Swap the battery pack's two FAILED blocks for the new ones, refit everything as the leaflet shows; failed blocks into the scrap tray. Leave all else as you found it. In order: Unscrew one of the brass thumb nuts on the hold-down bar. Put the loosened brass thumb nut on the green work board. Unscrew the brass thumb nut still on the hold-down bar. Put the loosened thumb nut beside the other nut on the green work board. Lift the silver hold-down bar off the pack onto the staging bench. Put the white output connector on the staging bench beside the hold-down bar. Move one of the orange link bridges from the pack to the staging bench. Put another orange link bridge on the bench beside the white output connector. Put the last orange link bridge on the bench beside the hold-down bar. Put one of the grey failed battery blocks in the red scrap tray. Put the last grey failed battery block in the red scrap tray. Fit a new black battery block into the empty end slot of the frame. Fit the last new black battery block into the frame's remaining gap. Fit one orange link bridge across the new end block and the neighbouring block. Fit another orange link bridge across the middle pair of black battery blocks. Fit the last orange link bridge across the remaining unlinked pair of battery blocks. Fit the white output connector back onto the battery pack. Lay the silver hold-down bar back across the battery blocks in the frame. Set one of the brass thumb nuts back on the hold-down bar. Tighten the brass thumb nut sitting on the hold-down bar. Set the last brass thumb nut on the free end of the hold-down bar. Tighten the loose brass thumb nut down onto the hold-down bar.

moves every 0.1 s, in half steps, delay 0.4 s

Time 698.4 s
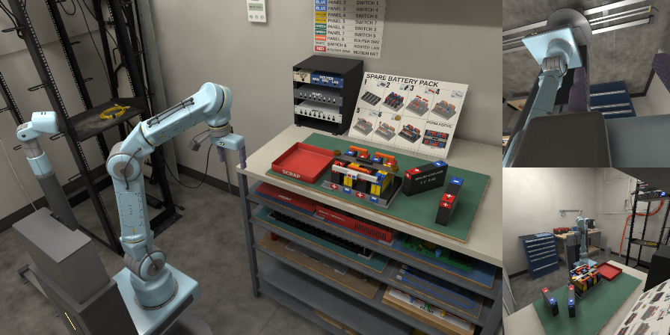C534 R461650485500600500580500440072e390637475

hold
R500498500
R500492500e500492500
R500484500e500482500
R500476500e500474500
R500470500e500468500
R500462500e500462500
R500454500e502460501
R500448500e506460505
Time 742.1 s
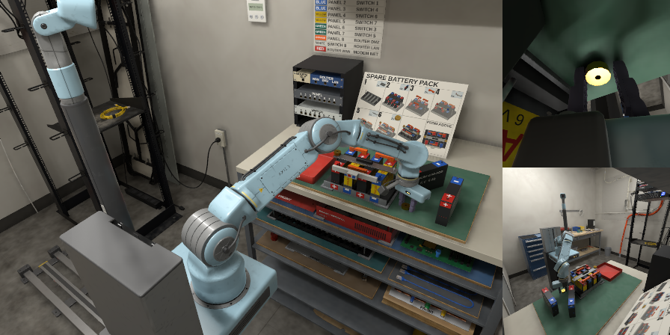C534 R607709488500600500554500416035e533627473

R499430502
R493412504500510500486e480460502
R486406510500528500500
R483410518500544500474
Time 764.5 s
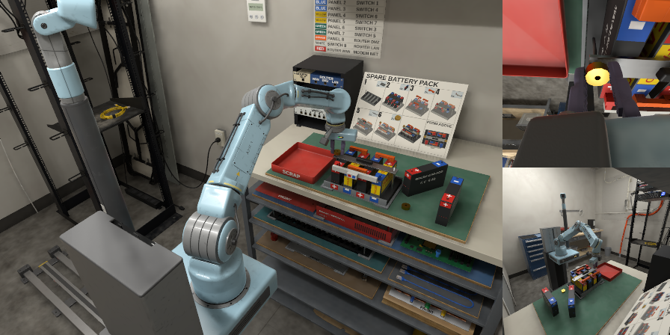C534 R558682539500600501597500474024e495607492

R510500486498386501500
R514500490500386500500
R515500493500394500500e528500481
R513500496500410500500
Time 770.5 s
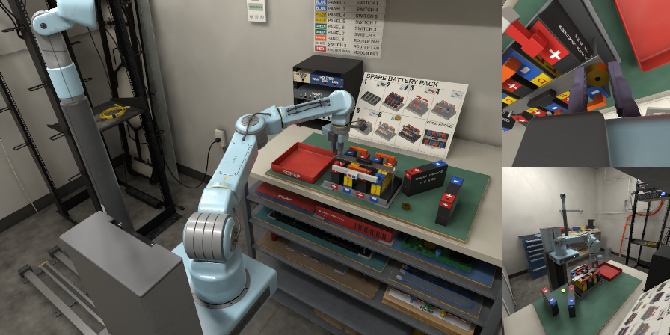C534 R562682535500600500442500581024e484639510

R497498518501384502500
R493498517501386502500e510470486
R488498516499386502500e507474488
R486498515499384502500e508470485
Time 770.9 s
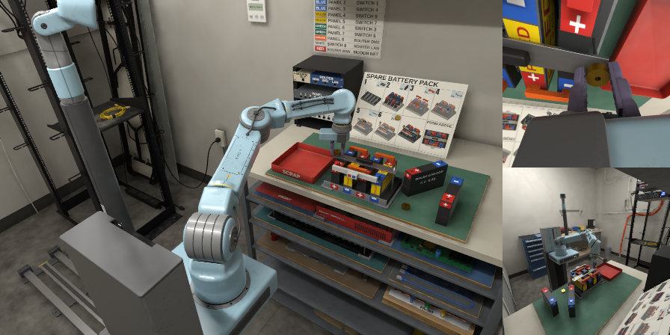C534 R564682537501600500401501510024e487632507

R483496512499384502500e505468484
R480496510499386502500e504468484
R478496505499386502500e503464482
R478496503499386502500e505466482
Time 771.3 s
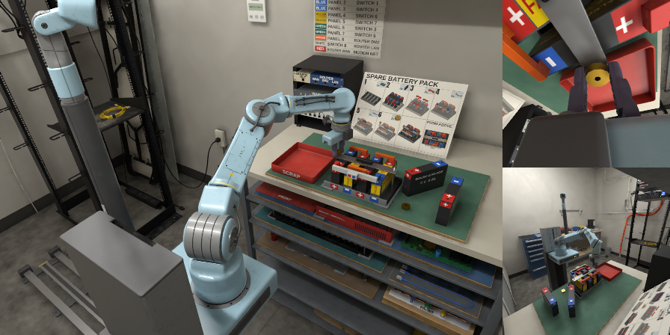C534 R564682539501600500420501439024e489625504

R479496498497388503500e504466480
R477496494497386503500e506466479
R480496489497386503500e507466477
R481496487497386503500
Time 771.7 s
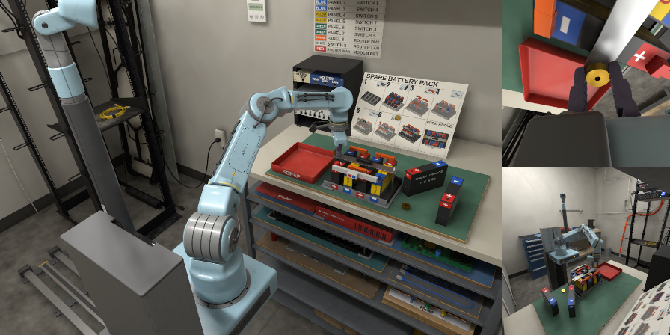C534 R561682541501600501505501400024e491618500

R485496484499386502500
R488496483498386501500
R492496481496388501500
R497496482498388501500e519478473
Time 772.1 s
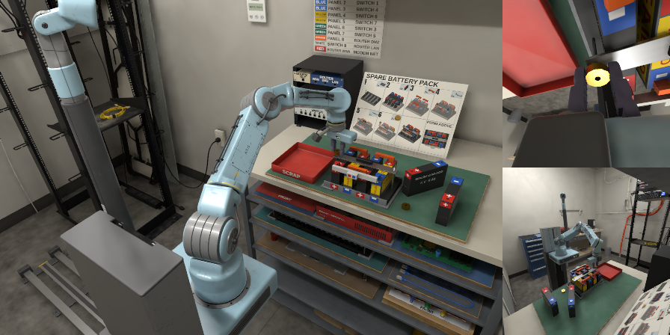C534 R558682540501600501579500438024e493611495

R500496481498388501500
R505494482498386501500
R508494485498386501500
R510494486498390501500
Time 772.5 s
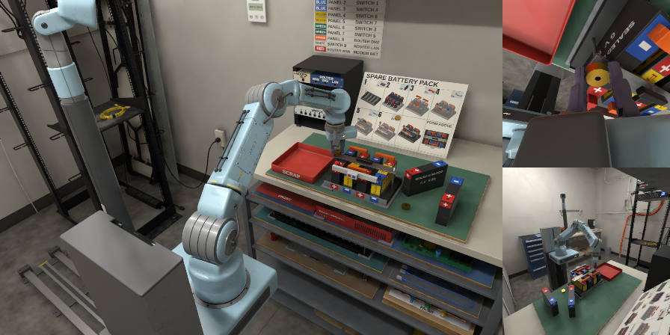C534 R557682538500600501598500519024e497605489

R512494490498406501500
R510494493500428500500e517500486
R507494496500460500500
hold
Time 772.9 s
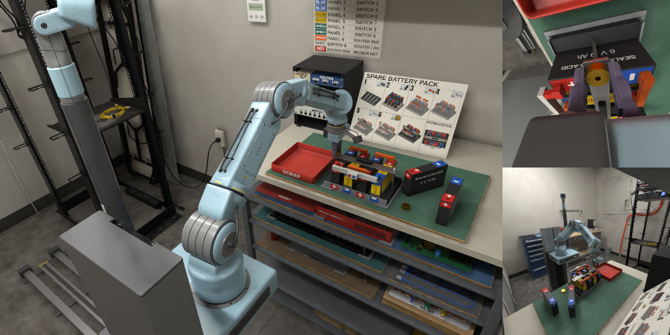C534 R558682536500600500550500586024e503602483

R504502499500496500500
hold
hold
R501488498
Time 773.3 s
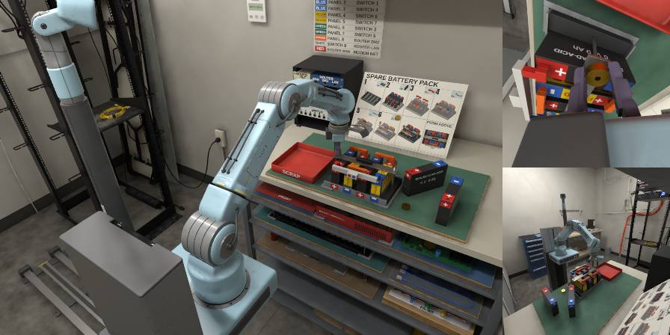C534 R559681535500600500508500600024e507601480

R501474498499502498500
R505464494499506498500
R506466492500510500500
R515478481500522500500
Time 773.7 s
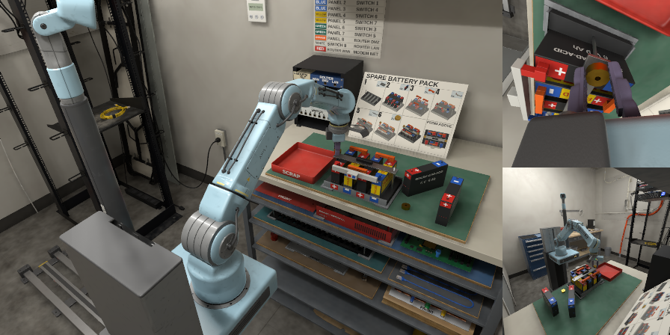C534 R559681535499600500507500600024e507601480

R525492467500538500500
R534500454500554500500
R542500445500564500500
R544500440500568500500
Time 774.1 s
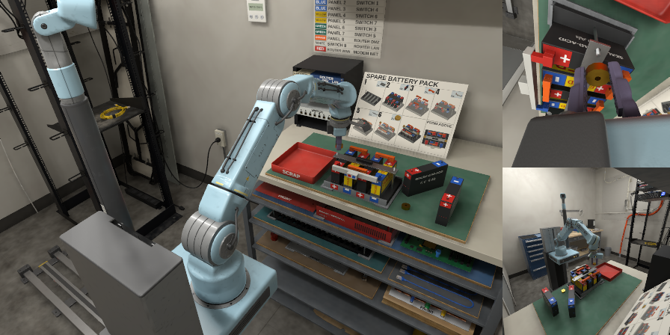C534 R561674533500600500513500599024e506599478

R544500440500568500500
R542500441500568500500
R544500438500568500500e511502495
R546500438500570500500
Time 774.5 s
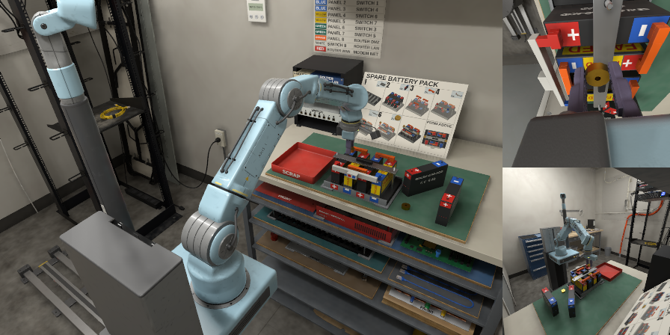C534 R569674523500600500553500585024e508597475

R543500443500568500500
R544500440498568501500
R544500440498568501500
R543502443499566498500
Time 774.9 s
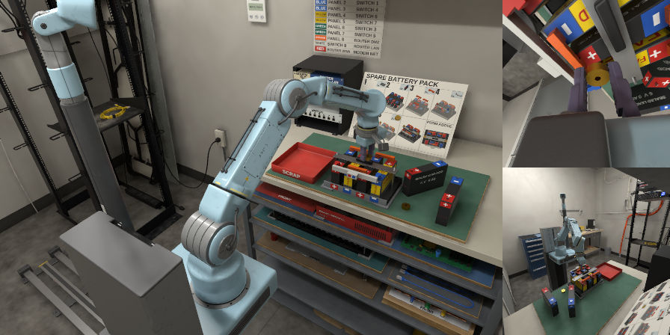C534 R579674510500600501588500547024e511597473

R537504449499558498500
R529514460500546500500
R522530470500534500500
R520556475500530500500e518532511
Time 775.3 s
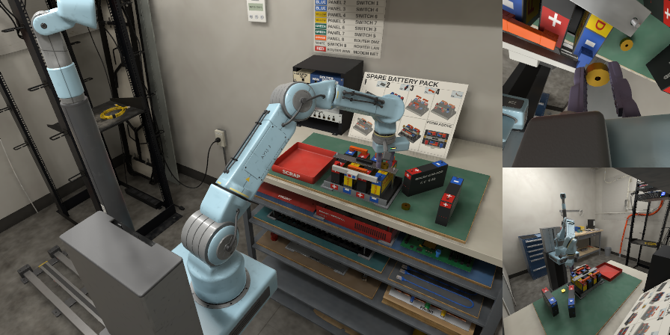C534 R588674497500600500600500497024e515599471

R521578473500530500500e524544516
R521596473500532500500
R520602471499532498500
R512590479499522498500
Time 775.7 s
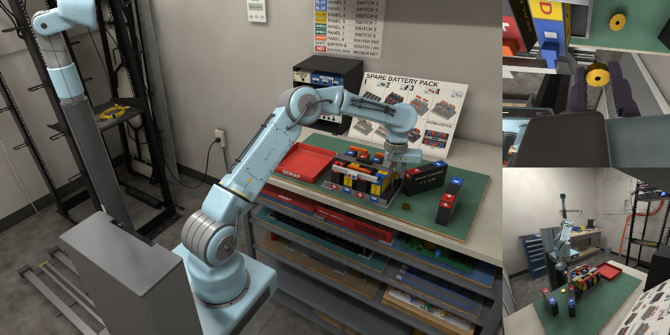C534 R595679489500600500593500465024e519602470

R506572492500510500500
R501546498
R500526500
R500510500
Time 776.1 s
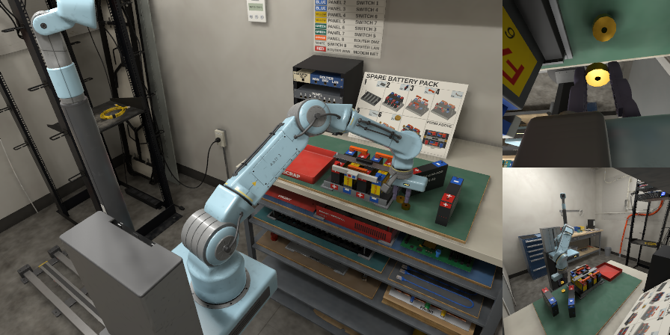C534 R599700483500600500583500444024e525613473

hold
hold
R500500500500500500511
hold
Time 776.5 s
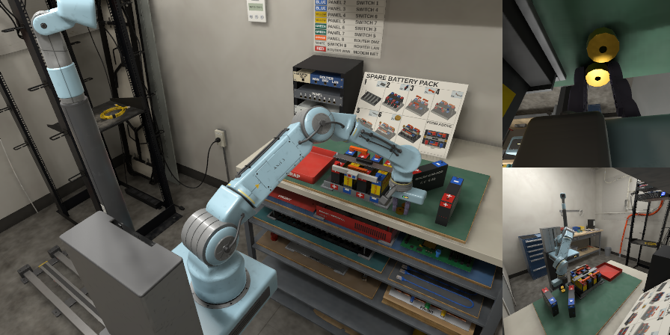C534 R599709482500600500581500442024e528619474

hold
hold
R500492500
R499480502
